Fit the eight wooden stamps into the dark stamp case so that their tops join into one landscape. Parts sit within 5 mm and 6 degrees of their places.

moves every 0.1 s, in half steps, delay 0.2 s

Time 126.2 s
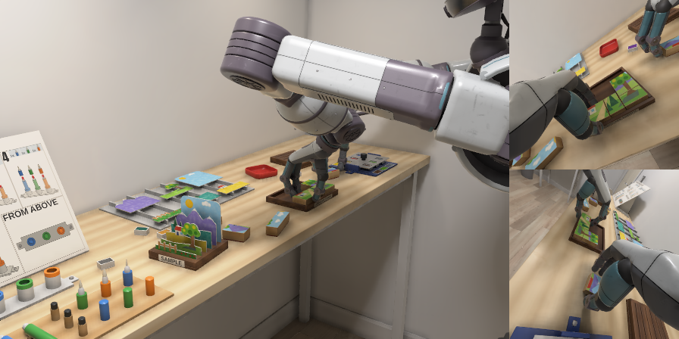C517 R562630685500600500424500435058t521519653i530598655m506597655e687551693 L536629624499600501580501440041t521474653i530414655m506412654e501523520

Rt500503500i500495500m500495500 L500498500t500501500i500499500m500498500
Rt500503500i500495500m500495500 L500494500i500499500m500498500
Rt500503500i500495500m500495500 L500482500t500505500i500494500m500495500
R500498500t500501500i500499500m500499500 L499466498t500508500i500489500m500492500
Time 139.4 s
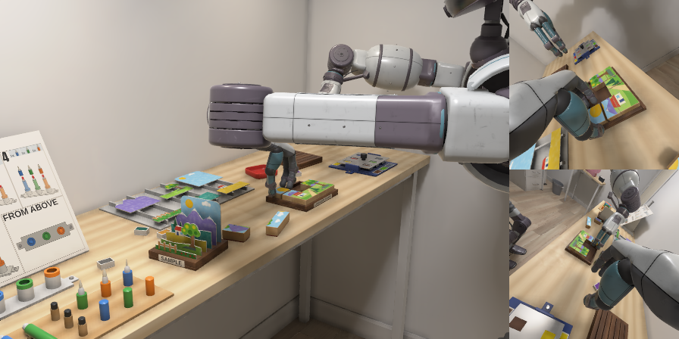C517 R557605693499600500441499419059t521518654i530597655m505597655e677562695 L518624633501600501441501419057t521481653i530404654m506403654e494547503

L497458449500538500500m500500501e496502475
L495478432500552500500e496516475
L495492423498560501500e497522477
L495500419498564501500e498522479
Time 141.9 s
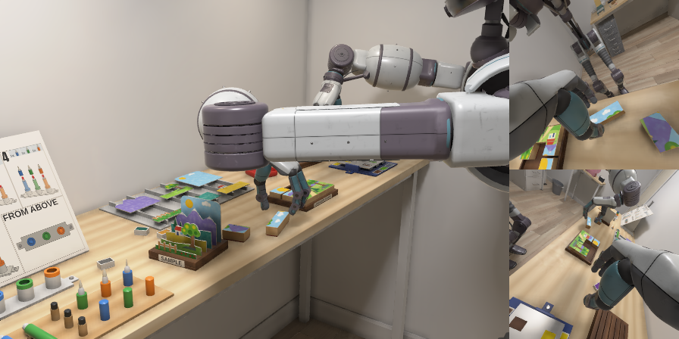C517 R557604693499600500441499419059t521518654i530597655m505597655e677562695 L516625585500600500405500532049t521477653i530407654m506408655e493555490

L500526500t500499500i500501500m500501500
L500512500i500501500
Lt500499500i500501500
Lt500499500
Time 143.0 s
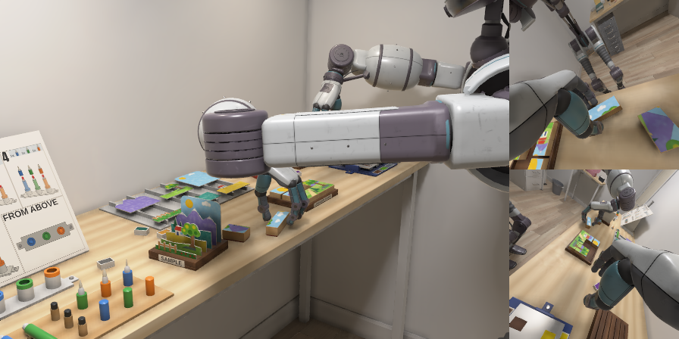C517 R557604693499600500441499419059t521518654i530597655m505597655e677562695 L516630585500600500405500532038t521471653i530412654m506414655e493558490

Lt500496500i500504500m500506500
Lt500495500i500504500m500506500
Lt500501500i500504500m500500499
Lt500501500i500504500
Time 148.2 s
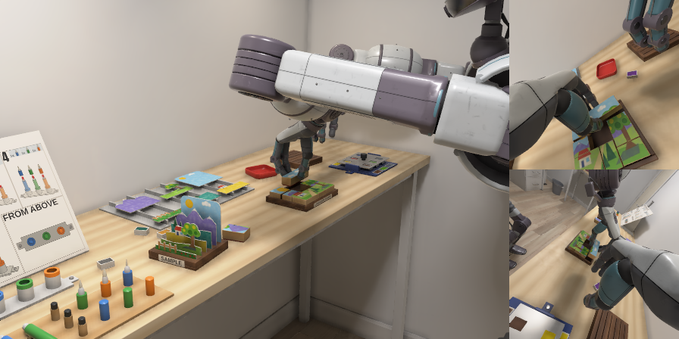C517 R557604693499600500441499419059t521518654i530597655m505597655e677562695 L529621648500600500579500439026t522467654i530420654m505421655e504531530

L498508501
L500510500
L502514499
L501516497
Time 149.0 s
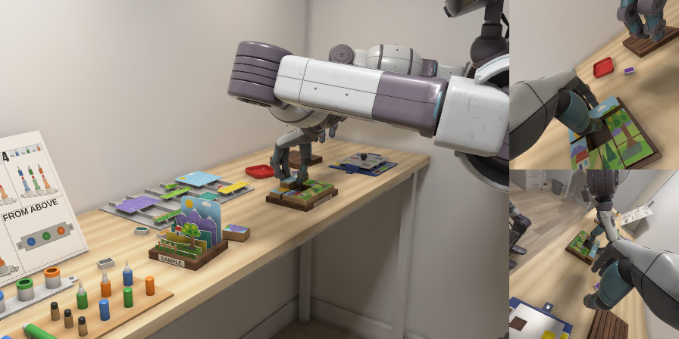C517 R557604693499600500441499419059t521518654i530597655m505597655e677562695 L528626647499600500576501436026t522467654i530420654m505421655e503534529

L501514502
L498506505
L499502507
L498502505
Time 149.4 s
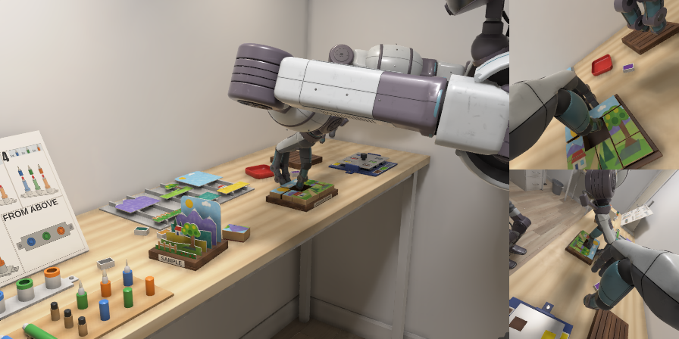C517 R557605693499600500441499419059t521518654i530597655m505597655e677561695 L528628648499600500576501436026t522467654i530420654m506421655e504535530

L499504503
hold
hold
L499504503t500490498i500504499m500505498
Lt500497499i500501499m500502499
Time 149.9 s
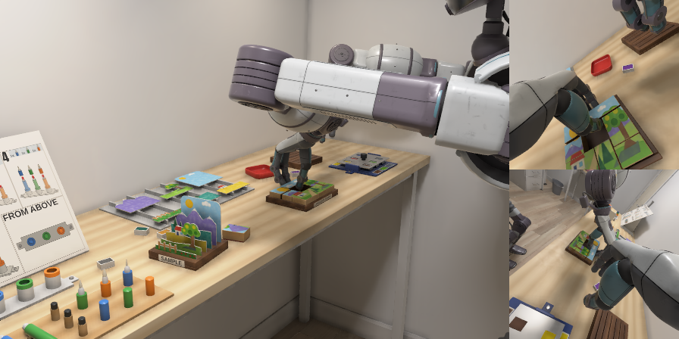C517 R557604693499600500441499419059t521518654i530597655m505597655e677561694 L528629649499600500577501436026t522467654i530420654m506421655e504536531

Lt500501500i500499500m500499500
hold
L500500500i500499500m500498500
L500496500t501500500i500498500
L500484500t500502499i500497500m500496500
L500466500t500506499i500493500m500492500
L496444493t500508499i500490500m500489500e498460483
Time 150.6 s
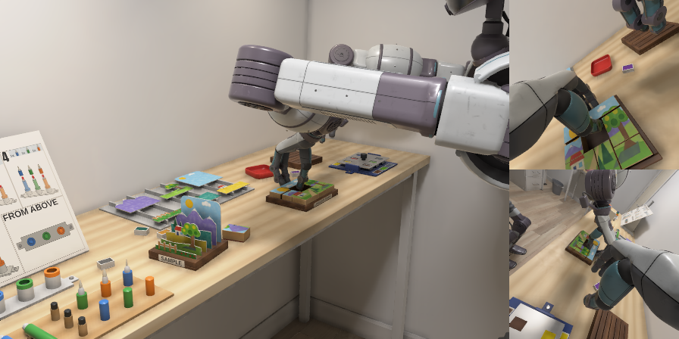C517 R557604693499600500441499419059t521518654i530597655m505597655e677561695 L528628649499600500576501436031t522469654i530418654m506419654e504536530

L490434482500498500500t500509500i500488500m500488500e496452475
L478438455500494500500t500509500i500488500m500489500e485456451
Re498504501 L467458427499490498500t500509500i500489500m500489500e477468428
L451472401500488500500t500508500i500492500m500491500e472476406
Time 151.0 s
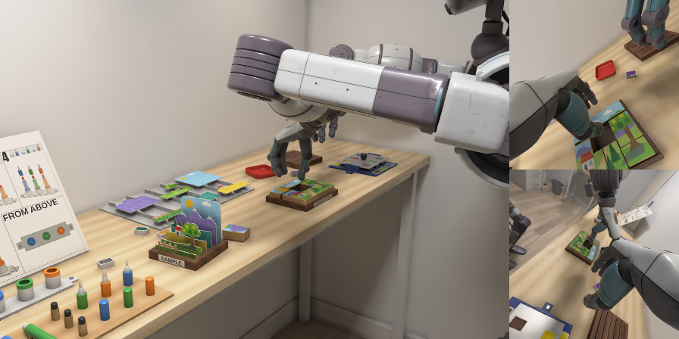C517 R557605693499600500441499419059t521518654i530597655m505597655e677562695 L527618646499600501577502436052t522478653i530405654m506406654e503528525

L445490386499488498500e471484391
L444500380499486498500i499499500m500498500e474492389
L442502381499486498500e480492388
L443500383498486501500e485490383
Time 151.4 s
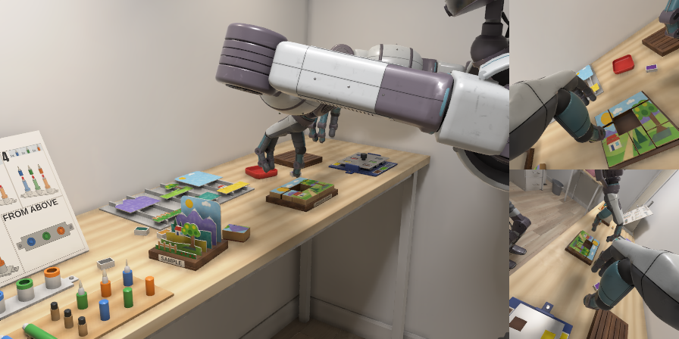C517 R557604693499600500441499419059t521518654i530597655m505597655e677562695 L517613627499600501582501442071t522487653i530396654m506396654e497524505

L444504380497486499500e490494380
L445498382499486498500e496494379
L442498381499486498500e502496378
L443498383497486499500e508498384
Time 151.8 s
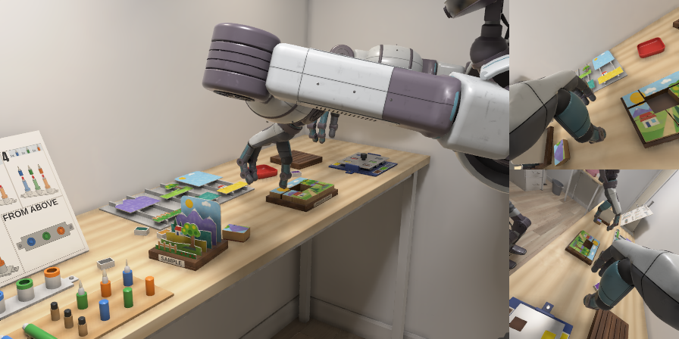C517 R557605693499600500441499419059t521518654i530597655m505597655e677562695 L506613603499600501587501451071t522488653i529396654m506396654e495523481

L446506384497486499500e512504384
L448508396498488501500e515506394
L458518409497490499500e515514410
L471528438497492499500e509518445
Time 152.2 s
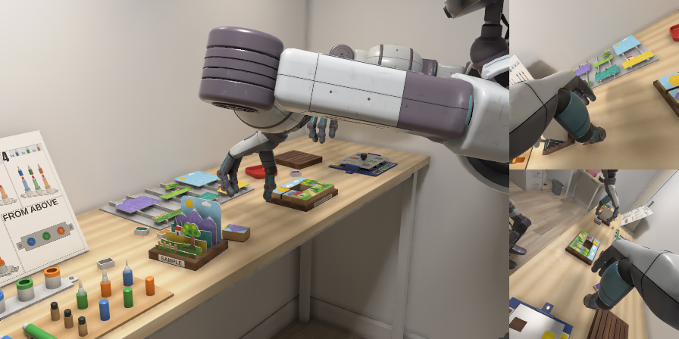C517 R557604693499600500441499419059t521518654i530597655m505597655e677562695 L495613580500600501591501459071t522488653i529396654m506396654e497524457

L484534466e504516473
L494530489500498500500
L499524498
L499510503
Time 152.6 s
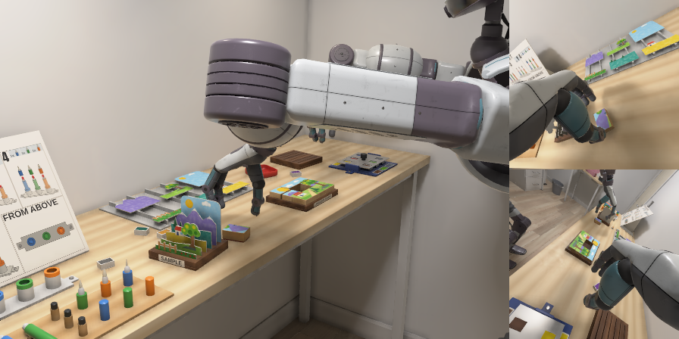C517 R557604693499600500441499419059t521518654i530597655m505597655e677562695 L489619568500600500593500463071t522488653i529396654m506396654e498528449

hold
L500500500
hold
hold
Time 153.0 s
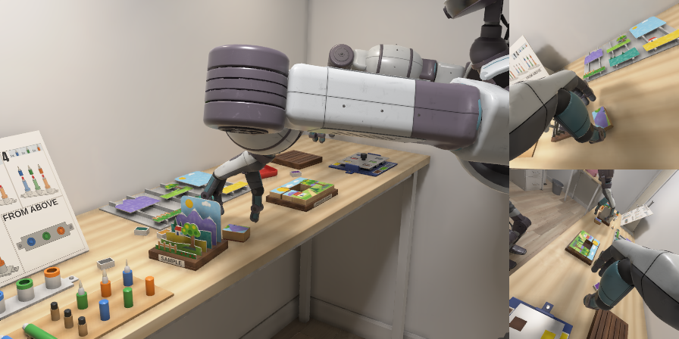C517 R557604693499600500441499419059t521518654i530597655m505597655e677562695 L489621568500600500593500463071t522488653i529396654m506396654e498528450

L500510500
L500522500
L500534500
L500538500e494518510
L500534500
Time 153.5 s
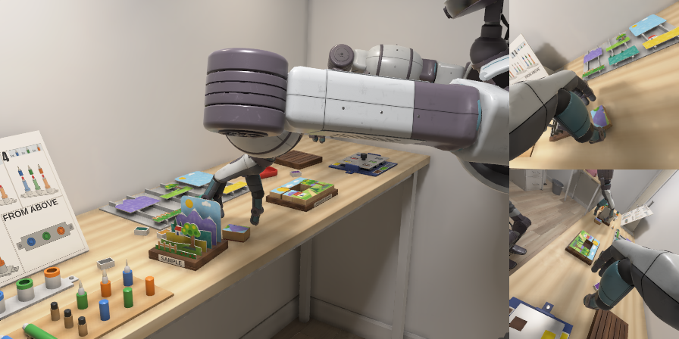C517 R557604693499600500441499419059t521518654i530597655m505597655e677562695 L489625569500600500593500463071t522488653i529396654m506396654e497531450

L500524500
L500514500
hold
hold
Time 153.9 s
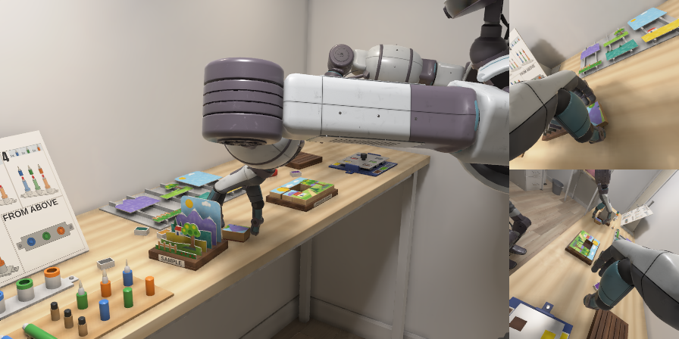C517 R557604693499600500441499419059t521518654i530597655m505597655e677562695 L489630569500600500593500463071t522488653i529396654m506396654e496534451

hold
Lt500495500i500504500m500503500
Lt500494500i500506500m500505500
Lm500505500
Lt500496500i500505500m500505500
Lt500496500i500505500m500505500
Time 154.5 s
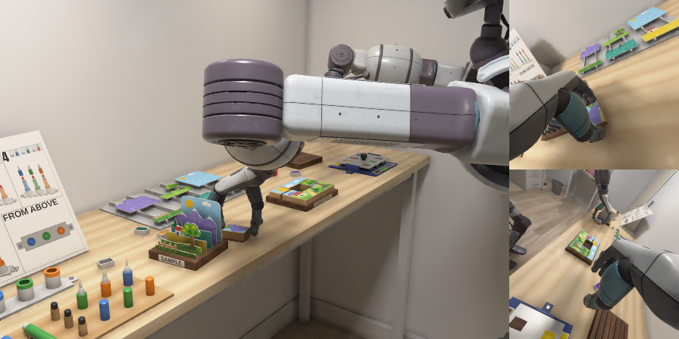C517 R557604693499600500441499419059t521518654i530597655m505597655e677562695 L489630569500600500593500463063t522483653i529401654m506400654e496534451

Lm500505500
Lt500497500i501504500m500505500
Lt499500500i501499500m501500500
Lt500495500i500502500m500500499
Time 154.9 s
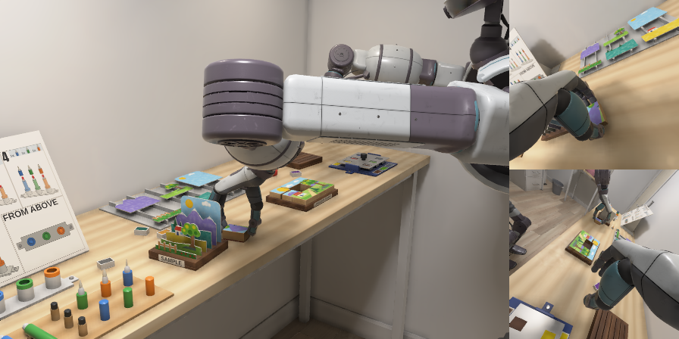C517 R557604693499600500441499419059t521518654i530597655m505597655e677562695 L489630569500600500593500463055t522480653i529405654m506405654e496534451

Lt500490499i500504500m500502499
Lt501488498i500507499m500504499
hold
L500492500t501489498i500508499m500506499
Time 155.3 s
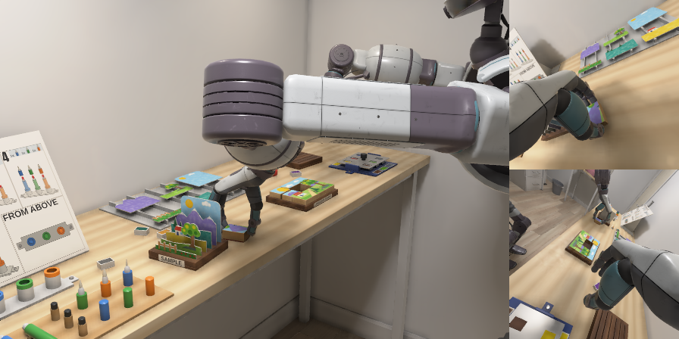C517 R557604693499600500441499419059t521518654i530597655m505597655e677562695 L489630569500600500593500463053t522478653i530406654m506405654e496534451

L500476500t501489499
L502452504500502500500
L505434509500506500500e509456495
L515428524500518500500
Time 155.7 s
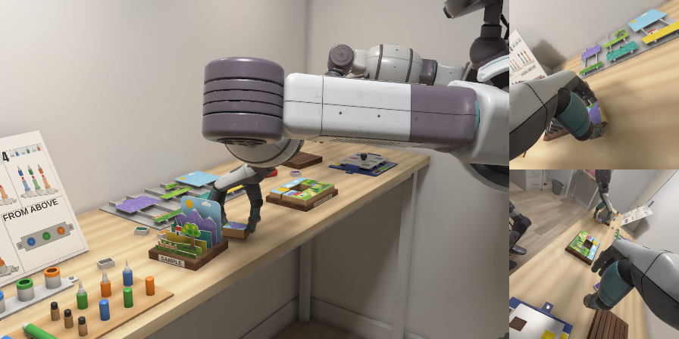C517 R557604693499600500441499419059t521518654i530597655m505597655e677562695 L489626569500600500593500463052t522479653i530407654m506406654e497532450

L529438546500534500500
L542460566500550500500e499476523
L550482580500560500500e495480541
L553494590500566500500e491490550
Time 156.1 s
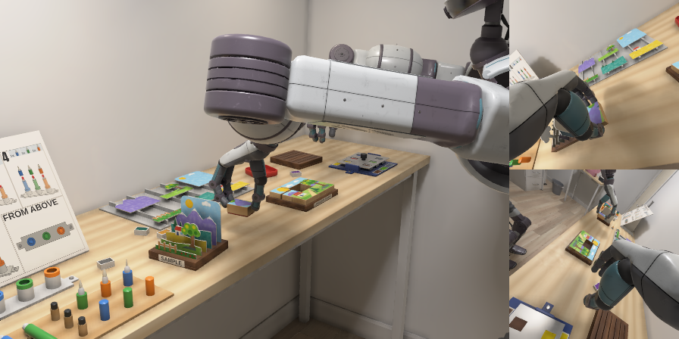C517 R557604693499600500441499419059t521518654i530597655m505597655e677562695 L494614577500600500583500445052t522479653i530407654m506406654e498524452

L557502592501568497500e490496558
L557500592502568499500e491492559
L557502589502568499500e493488567
L557500589502568499500e495486575
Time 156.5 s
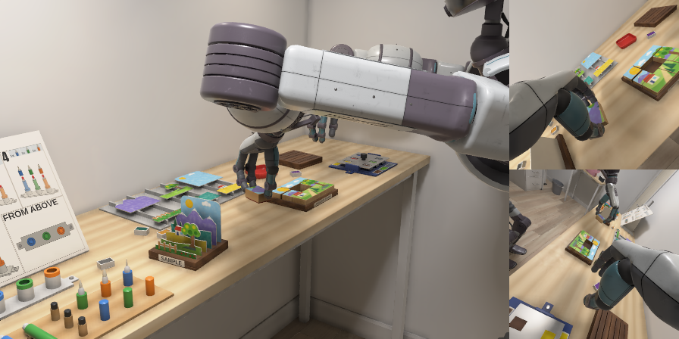C517 R557605693500600500441500419059t521518654i530597655m505597655e677562695 L505613594500600499550500413052t522479653i530407654m506406654e496521464

L554498591502568499500e497486583
L556500590502568499500e498496590
L555502589501568497500
L555502589501566497500
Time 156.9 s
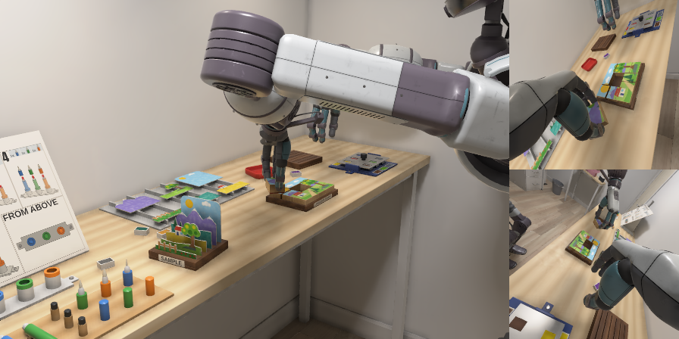C517 R557604693500600500441500419059t521518654i530597655m505597655e677562695 L517613612499600499505499400052t522479653i530407654m506406654e496518481

L554502591501566497500
L554504587502564499500
L549512578502560499500e502588588
L538520561502546499500e508568578
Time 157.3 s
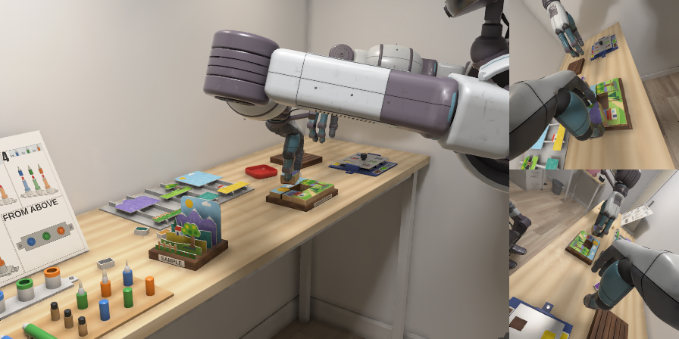C517 R557604693500600500441500419059t521518654i530597655m505597655e677562695 L528613629500600499461499408052t522479653i530407654m506406654e495532499

L525528539502530499500e507550551
L512530518502514499500
L503526505
L500518500
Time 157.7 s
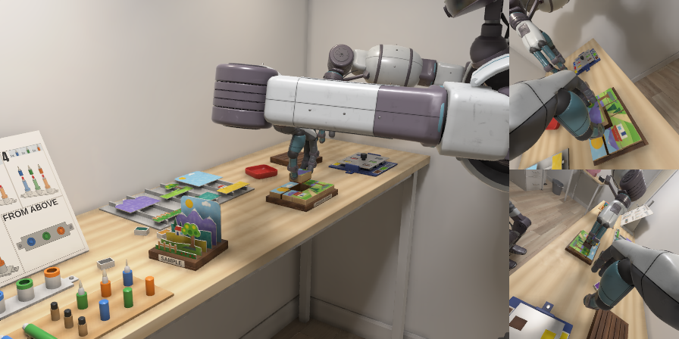C517 R557605693499600500441499419059t521518654i530597655m505597655e677562695 L534618639500600500440500420052t522479653i530407654m506406654e496543510

hold
hold
hold
hold
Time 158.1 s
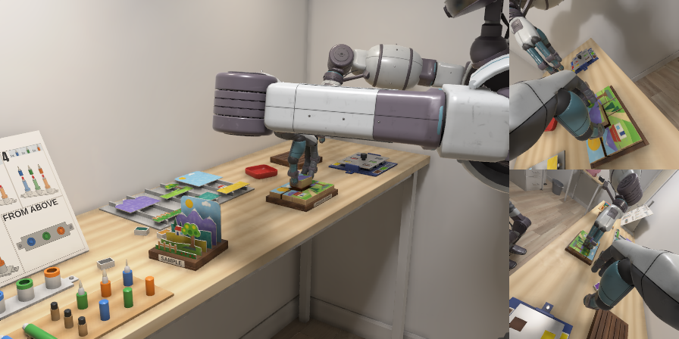C517 R557604693499600500441499419059t521518654i530597655m505597655e677562695 L534620639500600500440501420052t522479653i530407654m506406654e496544510

L494502501501500486500
L490506503501502472500
L487512500502502470500
L491512500500500479500
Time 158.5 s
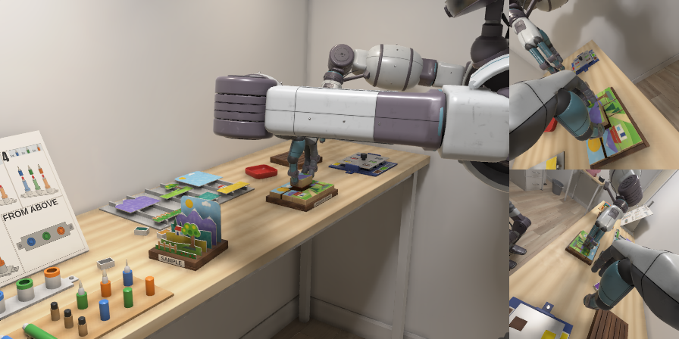C517 R557604693499600500441499419059t521518654i530597655m505597655e677562695 L534621639509600501440506420052t522479653i530407654m506406654e496551509

L493508499499500489500e501520497
L496502500499500498500t500488498m500504500
L500506500500500513500
L507510501502500524500
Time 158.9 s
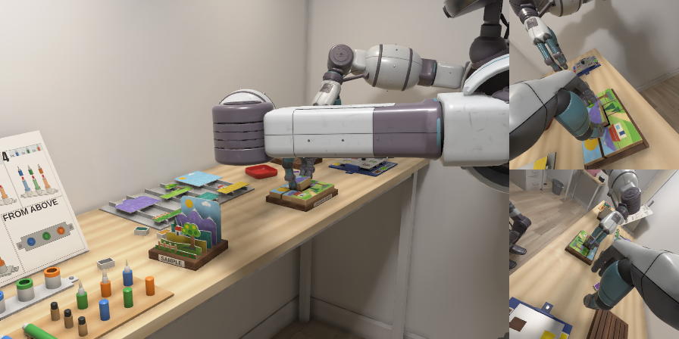C517 R557604693499600500441499419059t521518654i530597655m505597655e677562695 L532622639518598501441512420052t522479653i530407654m506406654e496557509

L512510501501500527500
L511508499500500521500
L508506498499500512500e502468508
L503506501
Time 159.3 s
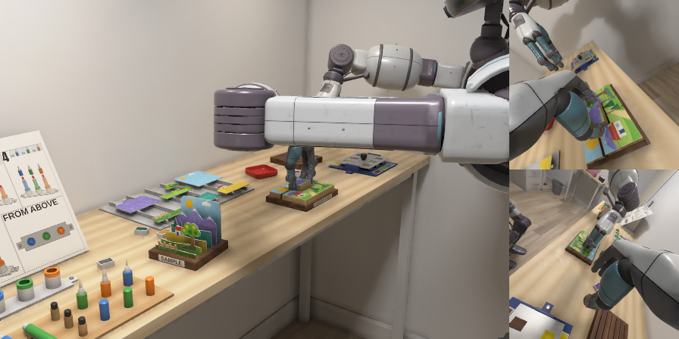C517 R557604693499600500441499419059t521518654i530597655m505597655e677562695 L533624639503600501440503420052t522479653i530407654m506406655e496549510

L501504502501500502500
hold
L502502499
hold
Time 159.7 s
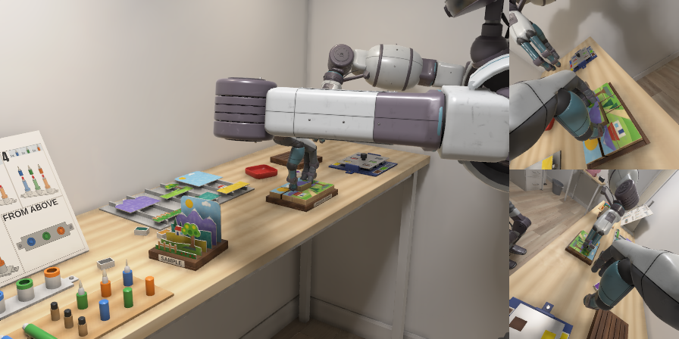C517 R557604693499600500441499419059t521518654i530597655m505597655e677562695 L534625639500600501440501420052t522479653i530407654m506406655e496547511

hold
Lt501494500i500504500m500502500
L500504500t501500500i500500501m500501500
Lt500501500i500499500m500499500
L500502500
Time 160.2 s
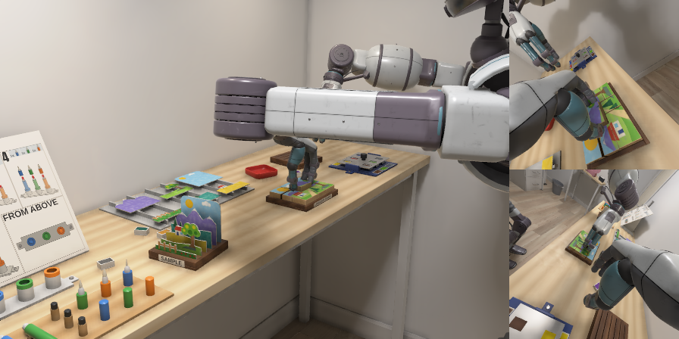C517 R557604693499600500441499419059t521518654i530597655m505597655e677562695 L534625639500600501440501420053t521479653i530406655m506406655e496547511

Lt500501500i500499500m500498500
L500500500i500499500
L500498500t500505500i500495500m500494500
L500496500t500507500i500494499m500493499
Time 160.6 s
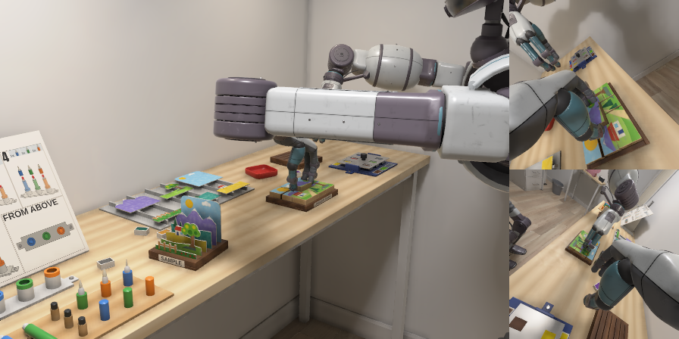C517 R557604693499600500441499419059t521518654i530597655m505597655e677562695 L534625639501600501440501420056t521481653i530404655m506404655e496547511

L498484501t500505500m500495499
L498468501t500501500i500498500m500499500
L496446500
L490430499e500462496
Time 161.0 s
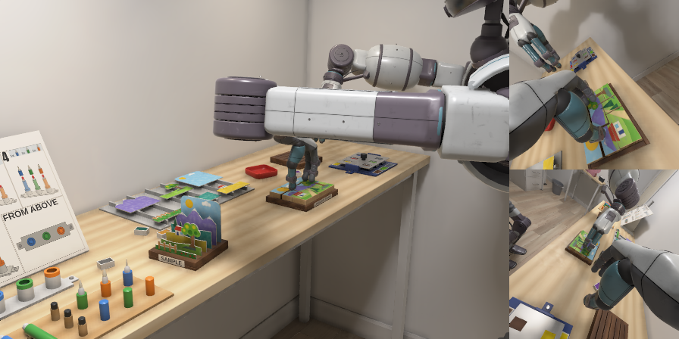C517 R557604693499600500441499419059t521518654i530597655m505597655e677562695 L534622639501600501440502420068t521486653i530399654m506398654e496546510

L473416496e500456491
L457410496498500501500e501454488
L444410494e501462488
L443414495e501470488
